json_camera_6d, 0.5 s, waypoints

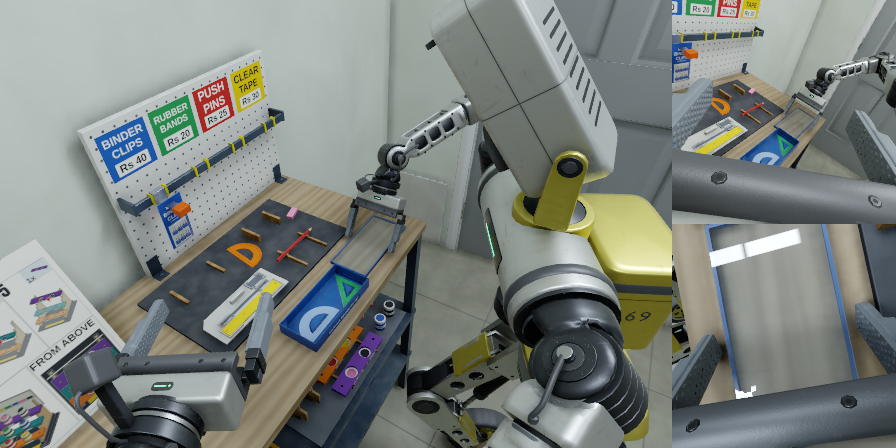R 84 38 1043, -25 95 20, -83 -32 45, 110. L -133 91 449, 6 -58 81, 99 -9 -14, 110. Base. Camera 712, -5 -77 -63
{"right": {"position": [0.084, 0.038, 1.043], "rotation": [-0.494, 0.056, -0.867, -0.833, -0.316, 0.454], "gripper": 0.110}, "left": {"position": [-0.133, 0.091, 0.449], "rotation": [-0.155, -0.809, -0.567, 0.986, -0.089, -0.141], "gripper": 0.110}, "base": [0.000, 0.000, 0.000]}

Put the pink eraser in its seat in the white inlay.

{"right": {"position": [0.076, 0.011, 1.026], "rotation": [-0.531, 0.042, -0.846, -0.803, -0.343, 0.487], "gripper": 0.110}, "left": {"position": [-0.133, 0.092, 0.449], "rotation": [-0.155, -0.809, -0.567, 0.986, -0.089, -0.142], "gripper": 0.110}, "base": [0.000, 0.000, 0.000]}
